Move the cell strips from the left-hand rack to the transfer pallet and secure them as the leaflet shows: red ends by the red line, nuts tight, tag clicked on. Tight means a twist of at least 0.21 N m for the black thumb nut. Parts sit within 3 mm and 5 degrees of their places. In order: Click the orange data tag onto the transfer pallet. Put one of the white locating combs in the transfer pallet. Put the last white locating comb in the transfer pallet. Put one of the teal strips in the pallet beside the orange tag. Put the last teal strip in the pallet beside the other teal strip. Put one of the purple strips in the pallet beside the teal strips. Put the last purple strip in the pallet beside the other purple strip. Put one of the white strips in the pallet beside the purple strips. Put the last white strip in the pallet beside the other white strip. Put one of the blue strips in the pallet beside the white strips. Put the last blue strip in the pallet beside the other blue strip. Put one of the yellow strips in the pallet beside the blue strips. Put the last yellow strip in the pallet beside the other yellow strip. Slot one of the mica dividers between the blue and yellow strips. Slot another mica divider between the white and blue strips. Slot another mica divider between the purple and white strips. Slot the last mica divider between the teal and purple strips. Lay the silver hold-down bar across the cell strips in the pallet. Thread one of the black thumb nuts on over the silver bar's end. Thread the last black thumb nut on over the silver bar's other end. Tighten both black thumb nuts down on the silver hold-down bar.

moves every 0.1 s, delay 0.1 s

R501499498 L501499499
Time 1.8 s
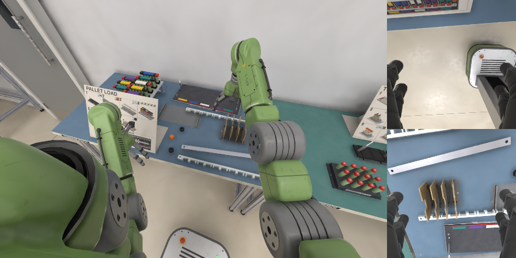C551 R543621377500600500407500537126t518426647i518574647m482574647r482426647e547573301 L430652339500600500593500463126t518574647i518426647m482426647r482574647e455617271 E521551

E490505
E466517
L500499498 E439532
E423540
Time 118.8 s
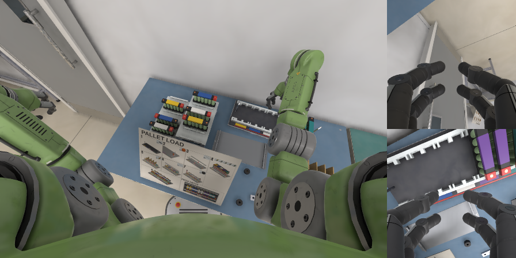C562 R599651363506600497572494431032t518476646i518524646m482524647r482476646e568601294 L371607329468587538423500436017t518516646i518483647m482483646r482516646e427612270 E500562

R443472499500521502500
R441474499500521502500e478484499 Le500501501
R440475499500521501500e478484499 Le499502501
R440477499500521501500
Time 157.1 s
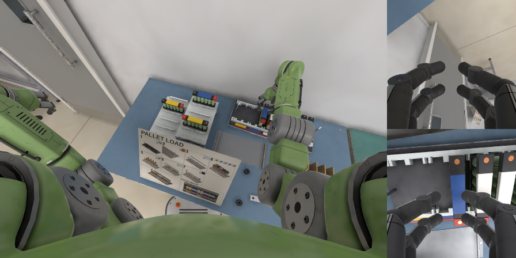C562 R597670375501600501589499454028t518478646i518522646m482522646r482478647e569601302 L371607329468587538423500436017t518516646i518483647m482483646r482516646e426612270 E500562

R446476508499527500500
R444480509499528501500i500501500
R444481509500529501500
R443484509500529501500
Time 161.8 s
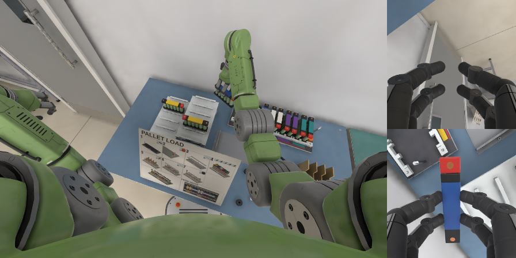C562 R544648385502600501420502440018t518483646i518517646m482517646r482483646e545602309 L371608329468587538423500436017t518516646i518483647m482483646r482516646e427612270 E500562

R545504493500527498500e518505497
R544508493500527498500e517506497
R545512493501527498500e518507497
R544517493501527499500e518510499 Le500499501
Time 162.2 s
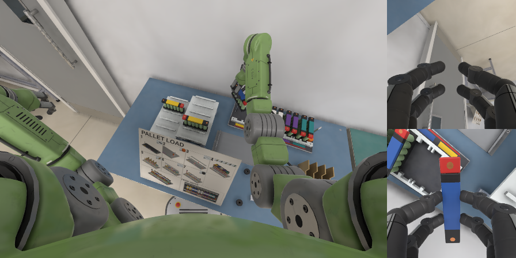C562 R563650382504600500403504477018t518483646i518517646m482517646r482483646e553604306 L371607328468587538423500436017t518516646i518483647m482483646r482516646e427612270 E500562

R544520493500527499500
R544524493500527498500
R543525494500526498500
R535529494500521499500
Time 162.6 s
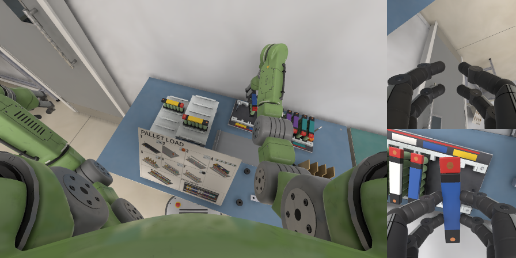C562 R582660379506600498402506518018t518483646i518517646m482517646r482483646e561608306 L371606329468587538423500436017t518516646i518483647m482483646r482516646e427611270 E500562

R525529496500516499500
R514528497500509499500
R506522498501503499500
R501512498501501499500
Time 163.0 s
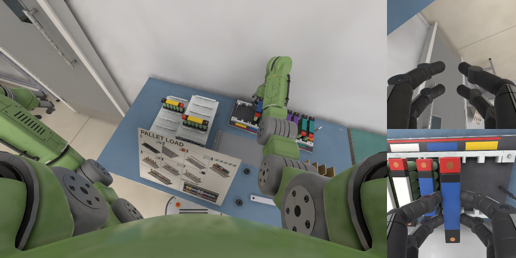C562 R592672378506600496407507537018t518483646i518517646m482517646r482483646e566611306 L371606328468587538423500436017t518516646i518483647m482483646r482516646e426611270 E500562

R499502499
hold
hold
hold
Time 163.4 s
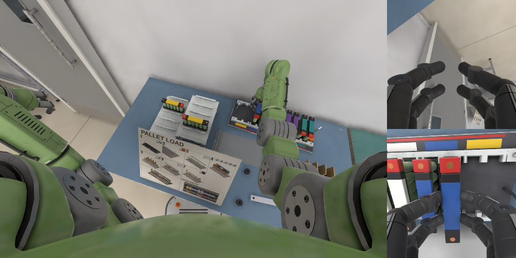C562 R592675378507600497408508538018t518483646i518517646m482517646r482483646e566612306 L371606328468587538423500436017t518516646i518483647m482483646r482516646e427611270 E500562

hold
hold
R499499499
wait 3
R500499498
R500501498501500500500
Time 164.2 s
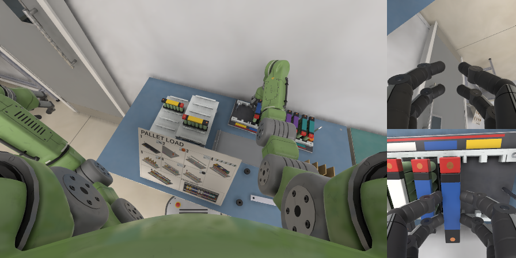C562 R592675378507600497408508538018t518483646i518517646m482517646r482483646e566612306 L371606328468587538423500436017t518516646i518483647m482483646r482516646e427611270 E500562

R501503499
R501504499
R501503499
R500504498
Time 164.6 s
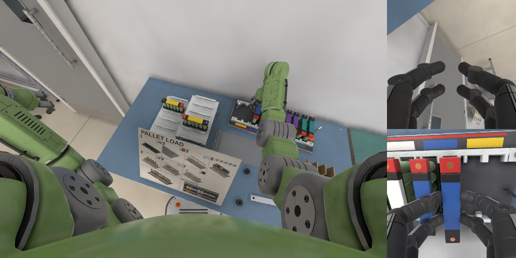C562 R592677378507600497408507538018t518483646i518517646m482517646r482483646e566613305 L371606329468587538423500436017t518516646i518483647m482483646r482516646e427611270 E500562

R500504498
R499504499
R499503499
hold
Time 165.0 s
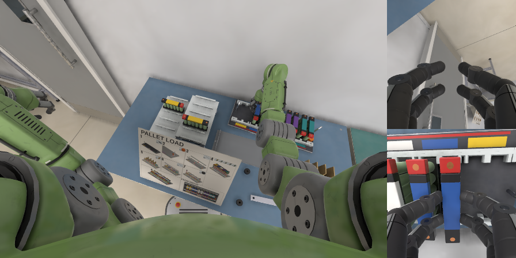C562 R592680378507600497408507538018t518483646i518517646m482517646r482483646e566613305 L371606329468587538423500436017t518516646i518483647m482483646r482516646e427611270 E500562

hold
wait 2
R500500499t500513495i500481492m500481492r500519492
Rt500504498i500494498m500494498r500506498
Rt500499500i500501500m500501500r500499500
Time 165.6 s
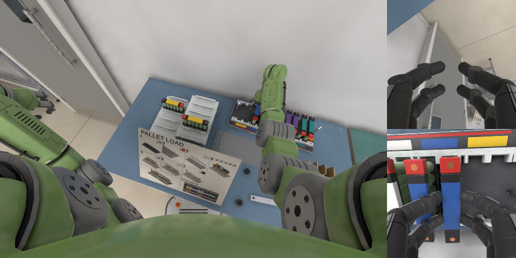C562 R592680378507600497408507538018t518483646i518517646m482517646r482483646e566613306 L371606329468587538423500436017t518516646i518483647m482483646r482516646e427611270 E500562

Rt500499500i500501500m500501500r500499500
Rt500499500i500501500m500501500r500499500
hold
hold
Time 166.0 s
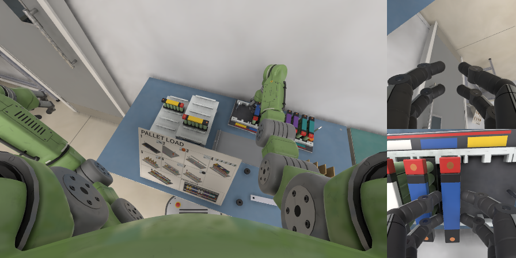C562 R592680378507600497408507538023t518480646i518519646m482519646r482481646e566613306 L371606329468587538423500436017t518516646i518483647m482483646r482516646e427611270 E500562

hold
R500496498
R500482498
R500465499
R499450497500499500500r500499500
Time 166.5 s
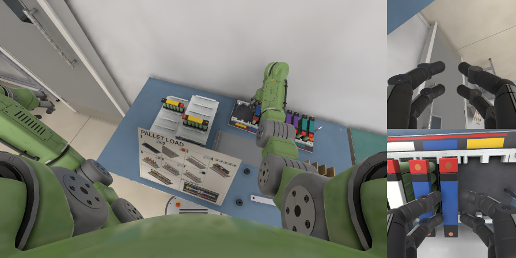C562 R592675378507600498408507538023t518480646i518519646m482519646r482480647e566613305 L371606329468587538423500436017t518516646i518483647m482483646r482516646e427611270 E500562

R494444492500496500500t500497500i500504500m500504500r500496500
R481449479500488501500t500496500i500505500m500505500r500495500
R468460465499480501500t500496500
R459471458499475501500
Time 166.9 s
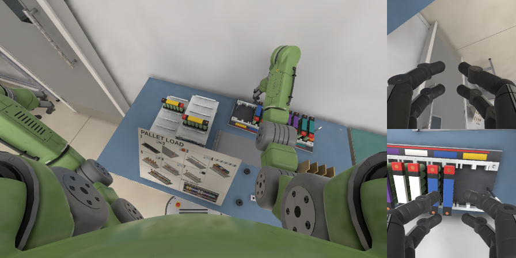C562 R587654372507600500404506526030t518477646i518523646m482523646r482477647e564610301 L371606328468587538423500436017t518516646i518483647m482483646r482516646e427611270 E500562

R454478457499472502500
R451483460498470502500
R448486464497469502500
R444491470497468502500
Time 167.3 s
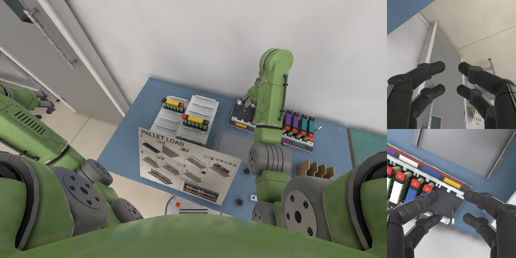C562 R566645355505600503401505484032t518476646i518524646m482524646r482475647e555610284 L371606329468587538423500436017t518516646i518483647m482483646r482516646e427611271 E500562

R440495476498467502500e483484474 Le500501501
R437500483498467502500
R436505490498468502500
R436511497498469502500
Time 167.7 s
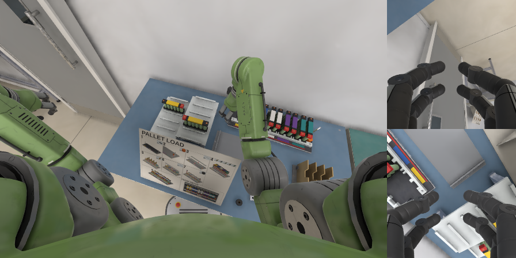C562 R540645347502600502420503440032t518476646i518524646m482524646r482475647e547607273 L371608329468587538423500436017t518516646i518483647m482483646r482516646e427613271 E500562

R437513503499470502500
R441514507499472502500e480500516 Le500501500
R447513508499476501500
R459510506500482501500
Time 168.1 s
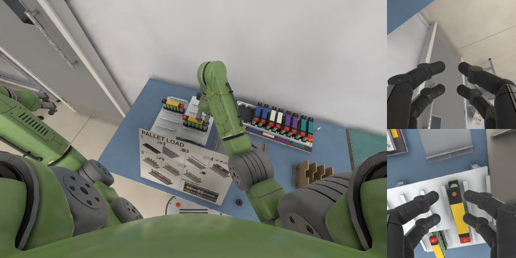C562 R516650348501600500449501414032t518476646i518524646m482524646r482475647e539608277 L371608329468587538423500436017t518516646i518483647m482483646r482516646e427613271 E500562

R473507504500487502500
R487503501501493502500
hold
R501499499
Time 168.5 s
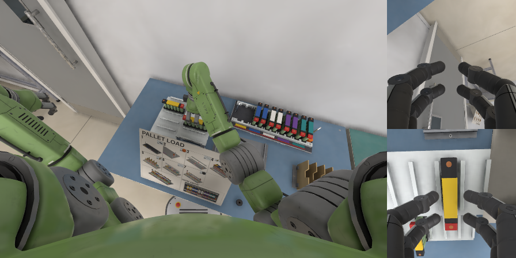C562 R503654350500600499467499406032t518476646i518524646m482524646r482475647e534608282 L371609329468587538423500436017t518516646i518483647m482483646r482516646e427613270 E500562

hold
R501501500
R501507500
R502513500t500502500i500497500m500498500r500503500
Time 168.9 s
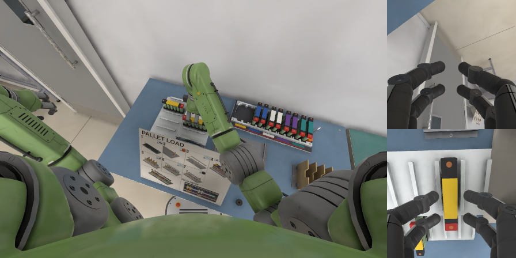C562 R503655351500600500467500405032t518476646i518524646m482524646r482475647e534608282 L371608329468587538423500436017t518516646i518483647m482483646r482516646e427613271 E500562

R502516500t500504500i500496500m500496500r500505500
R502514500i500496500r500505500
R501507499t500504500i500496500m500496500r500505500
Rt500504500i500496500m500496500r500505500
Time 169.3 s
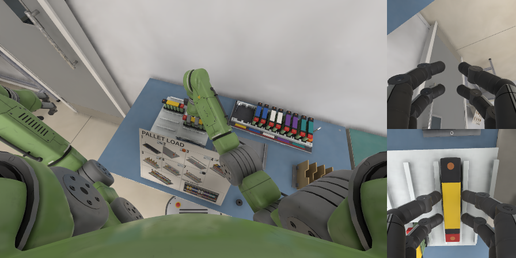C562 R504661351500600500467500405025t518480646i518521646m482521646r482480647e534611281 L371608329468587538423500436017t518516646i518483647m482483646r482516646e427613271 E500562

Ri500496500m500496500r500505500
Rt500499500i500499500m500501500r500501499
Rt500507497i500489496m500490496r500512495
Rt500514494i500479491m500479491r500522490
Rt500519492i500473487m500473488r500528487
hold
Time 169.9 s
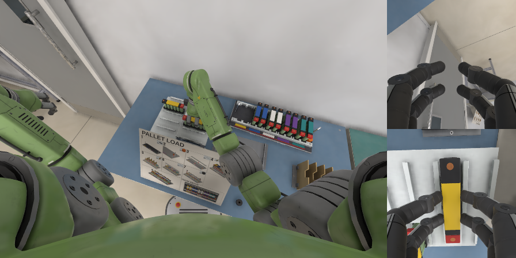C562 R503661351500600500467500406020t518482646i518518646m482518646r482483646e535612281 L371608329468587538423500436017t518516646i518483647m482483646r482516646e427613271 E500562

Rt500517493
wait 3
R502498499
hold
hold
R502496499500499500500
R506486501500497500500
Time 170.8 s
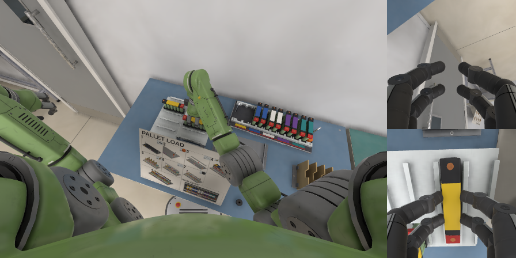C562 R504661351500600500467500405018t518483645i518517646m482518645r482484646e535612281 L371608329468587538423500436017t518516646i518483647m482483646r482516646e427613270 E500562

R513475503500494500500
R528473509500486500500
R541479515499478500500
R547485518499475500500
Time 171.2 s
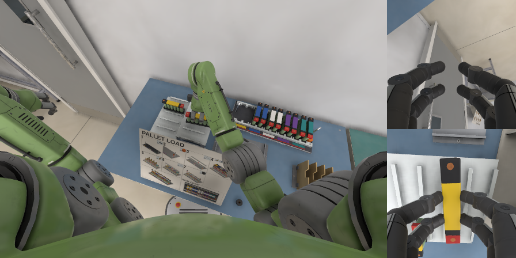C562 R510653353500600500479500402018t518483645i518517646m482518645r482484646e537607282 L371608329468587538423500436017t518516646i518483647m482483646r482516646e427613271 E500562

R549488518500474500500
R548491518500474500500
R547495518500474499500
R548499518500474499500
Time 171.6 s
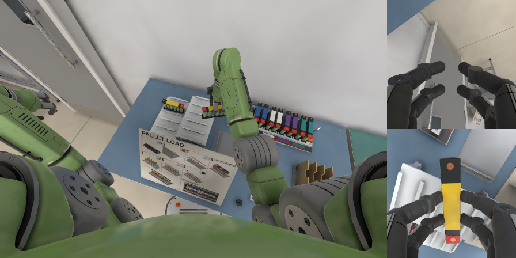C562 R530648361499600499517499401018t518483645i518517646m482518645r482484646e543600287 L371608329468587538423500436017t518516646i518483647m482483646r482516646e427613270 E500562

R548504517500474499500
R548509517500474499500
R547513518500474500500
R548518518501474500500
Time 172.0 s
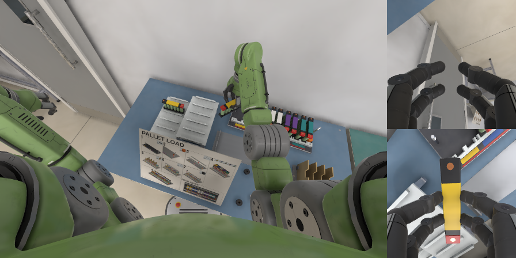C562 R551651369501600498554498416018t518483645i518517646m482518645r482484646e550597294 L371608329468587538423500436017t518516646i518483647m482483646r482516646e427613270 E500562

R548522518501475499500e519505519
R547525517501475499500
R544526517501476499500
R535527513501481499500
